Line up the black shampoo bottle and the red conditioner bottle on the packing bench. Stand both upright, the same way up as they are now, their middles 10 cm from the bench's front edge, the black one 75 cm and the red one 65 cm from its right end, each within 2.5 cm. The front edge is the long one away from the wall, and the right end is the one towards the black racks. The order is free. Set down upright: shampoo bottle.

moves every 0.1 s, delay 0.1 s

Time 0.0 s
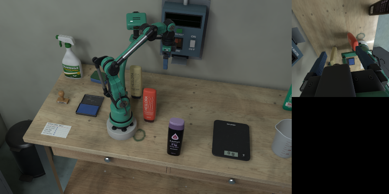C544 R524721537500600500481500402076

hold
R501501493
R502502481
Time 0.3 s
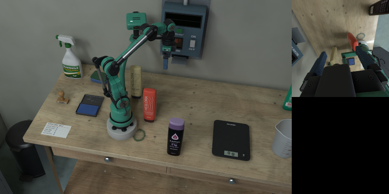C544 R524721536500600500481500402076

R504505468
R505509458
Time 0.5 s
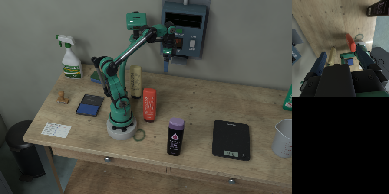C544 R525721531500600500481500402076

R506514452
R506518453
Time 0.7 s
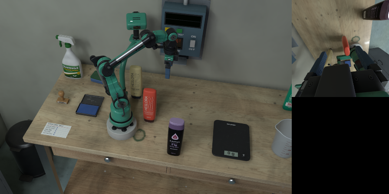C544 R526724521500600501481501402076

R506520453
R506522452499501500500
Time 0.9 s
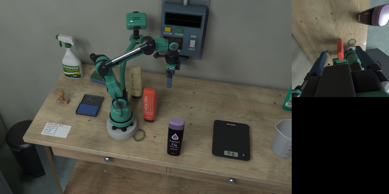C544 R528728511500600501481501402076

R506522452
R506520453
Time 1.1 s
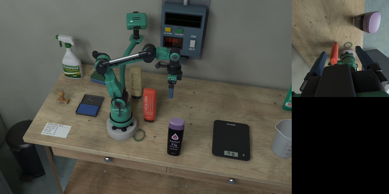C544 R529733501500600500480500402076

R506518452
R506515452
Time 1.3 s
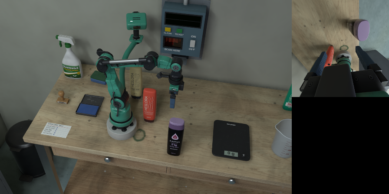C544 R531737491500600500480500402076

R506510457
R505506466
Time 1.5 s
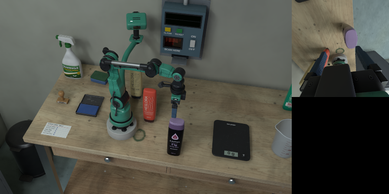C544 R532740480500600500480500402076

R503502480
R501501491
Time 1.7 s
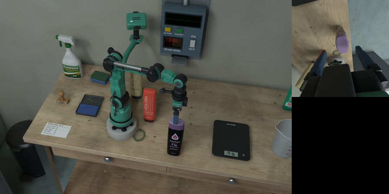C544 R533741474500600500480500402076

hold
hold
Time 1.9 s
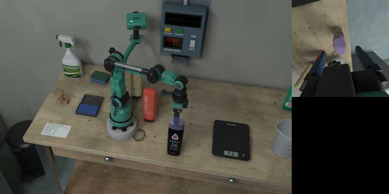C544 R533741473500600500480500402076

R500502500
R501511501
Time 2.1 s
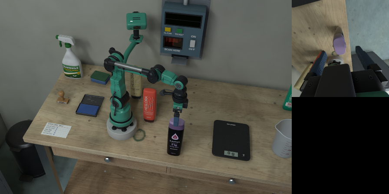C544 R533741473500600500480500402076

R501522502500499500500
R501530502500498500500
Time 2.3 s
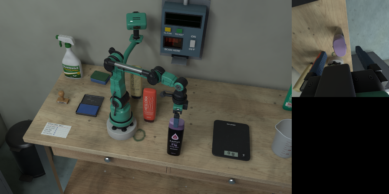C544 R534745473500600500481500402076

R501533501
R500528500
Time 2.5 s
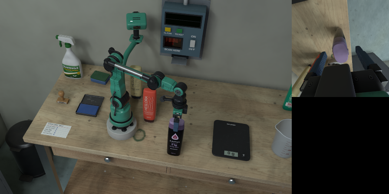C544 R534752474500600500482500402076

R500519500
R500510500
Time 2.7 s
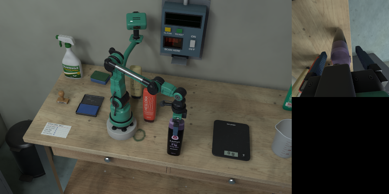C544 R534757474500600500482500402076

hold
hold
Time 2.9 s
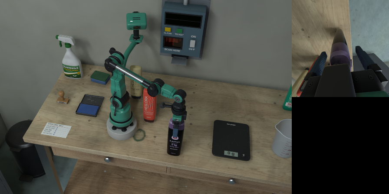C544 R534759474500600500482500402076

R500500500500500500460
R500500500500500500460
R500500500500500500460
hold
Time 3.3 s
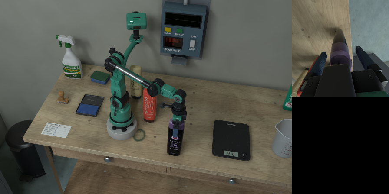C544 R534759474500600500482500402076

hold
R500500500500500500460
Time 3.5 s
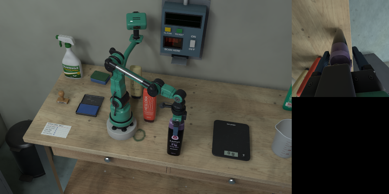C544 R534759474500600500482500402048

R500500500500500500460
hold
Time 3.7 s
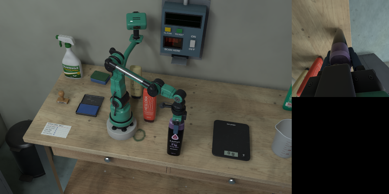C544 R534759474500600500482500402040

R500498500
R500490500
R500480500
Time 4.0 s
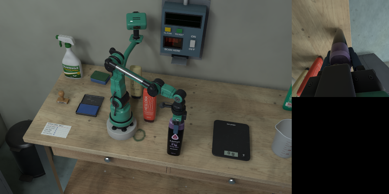C544 R534758474500600500482500402040

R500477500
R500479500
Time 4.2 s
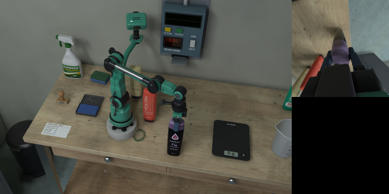C544 R534753474500600500482500402041

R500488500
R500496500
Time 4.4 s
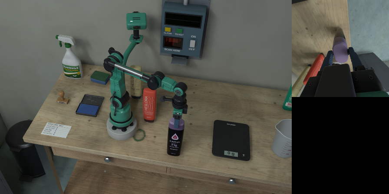C544 R534749474500600500482500402041

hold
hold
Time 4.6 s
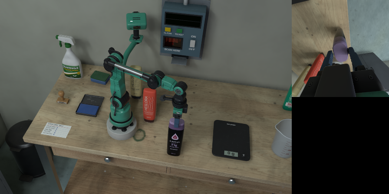C544 R534749474500600500482500402041

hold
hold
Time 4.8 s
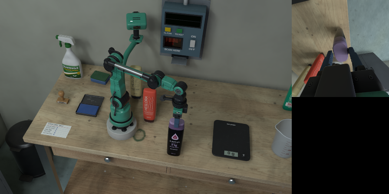C544 R534749474500600500482500402042

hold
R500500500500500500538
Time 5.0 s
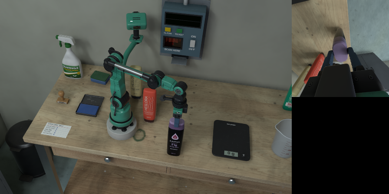C544 R534749474500600500482500402038

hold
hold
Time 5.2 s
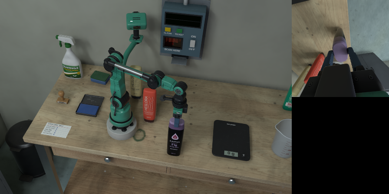C544 R534749474500600500482500402039

hold
hold
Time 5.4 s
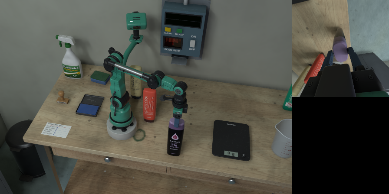C544 R534749474500600500482500402051

hold
hold
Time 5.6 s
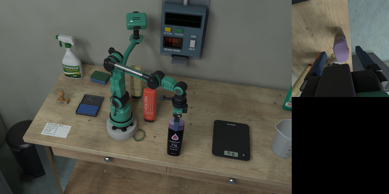C544 R534749474500600500482500402076

hold
hold
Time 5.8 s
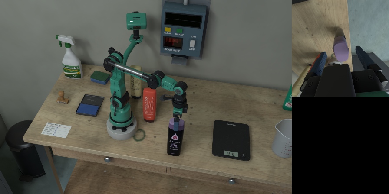C544 R534749474500600500482500402076

hold
R500512499
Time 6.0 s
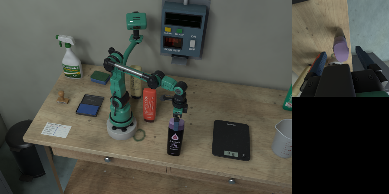C544 R534749474500600500482500402076

R500523499
R500523499500501500500
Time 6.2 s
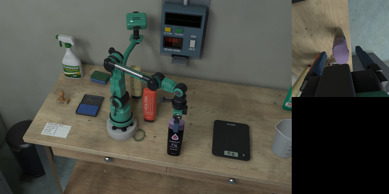C544 R534752473500600500482500402076

R500519499
R500511500
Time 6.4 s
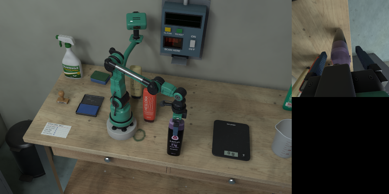C544 R534757473500600500481500402076

R500503500
hold
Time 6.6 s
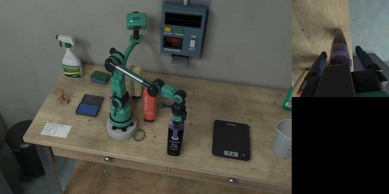C544 R534759473500600500481500402076

R500500500500500500460
R500500500500500500460
R500500500500500500460
hold
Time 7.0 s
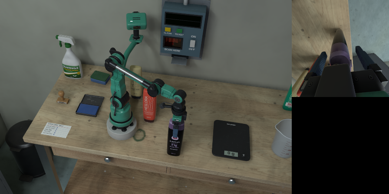C544 R534759473500600500481500402076

hold
R500500500500500500460
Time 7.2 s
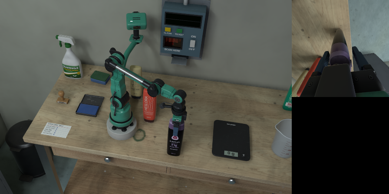C544 R534759473500600500481500402048

R500500500500500500460
hold
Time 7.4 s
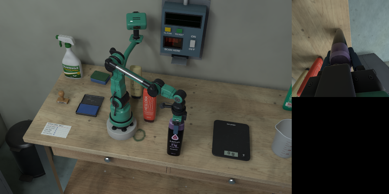C544 R534759473500600500481500402040

R500498500
R500490500
R500481500
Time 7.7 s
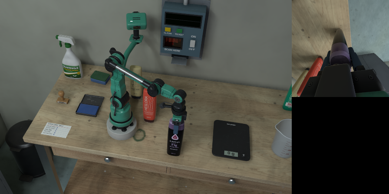C544 R534758473500600500481500402040

R500477500
R500477500
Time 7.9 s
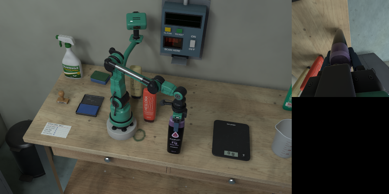C544 R534754473500600500481500402040

R500486500
R500495500
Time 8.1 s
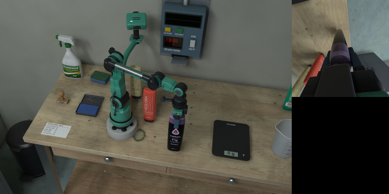C544 R534749473500600500481500402040

hold
hold
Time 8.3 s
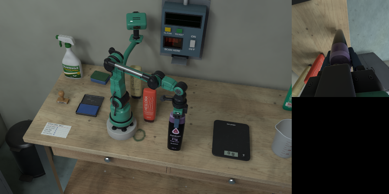C544 R534749473500600500481500402040

R491500508
R481501518
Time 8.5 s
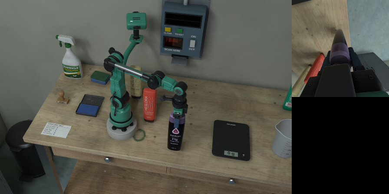C544 R533749473500600500481500402040

R473504526
R470509529
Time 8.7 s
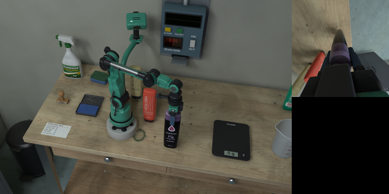C544 R528749478500600500481500402040

R476516523
R486519514
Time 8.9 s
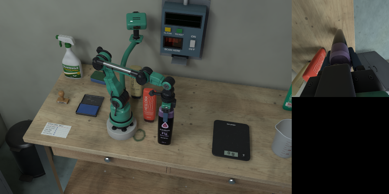C544 R522752484500600500481500402040

R494517506
R498512502
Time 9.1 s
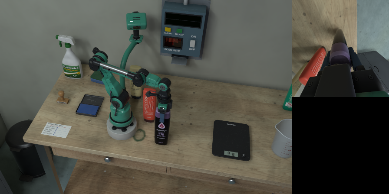C544 R519757486500600500481500402040

R500506500
hold
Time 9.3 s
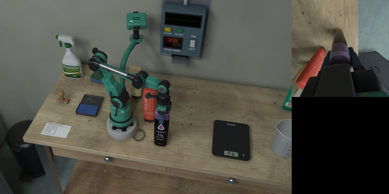C544 R519759487500600500481500402040

hold
R500501500500500500536
hold
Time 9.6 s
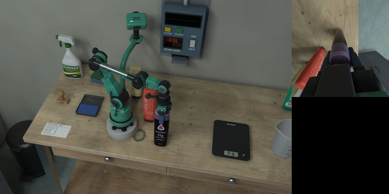C544 R519759487500600500481500402040

hold
hold
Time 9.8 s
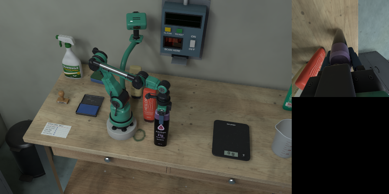C544 R519759487500600500481500402040

hold
hold
